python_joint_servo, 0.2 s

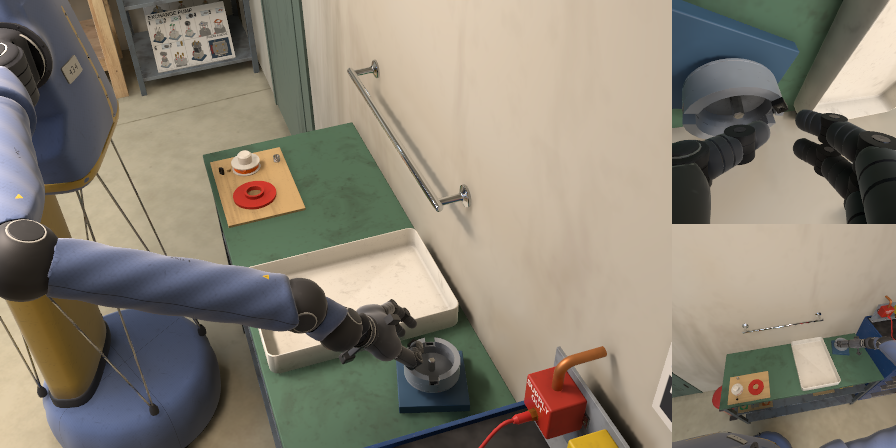R joints 90 72 -114 83 -26 27 3, 858 -579 131, 48 53 -70, -43 84 34, 22, tips 0 -25 177, 15 20 178, -15 20 178. Torso joints 727. Base. Camera 784 -1606 1281, -4 77 -64, 100 -1 -7
arm.servo_j([1.578, 1.258, -1.983, 1.457, -0.462, 0.464, 0.060])
arm.gripper.move(0.022)
arm.move_thumb(0.000, -0.025, 0.177)
arm.move_index(0.015, 0.020, 0.178)
arm.move_middle(-0.015, 0.020, 0.178)
torso.move(0.727)
base.move(0.000, 0.000, 0.000)

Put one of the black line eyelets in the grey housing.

arm.servo_j([1.550, 1.241, -1.980, 1.441, -0.438, 0.462, 0.063])
arm.gripper.move(0.017)
arm.move_thumb(0.000, -0.022, 0.176)
arm.move_index(0.015, 0.018, 0.177)
arm.move_middle(-0.015, 0.018, 0.177)
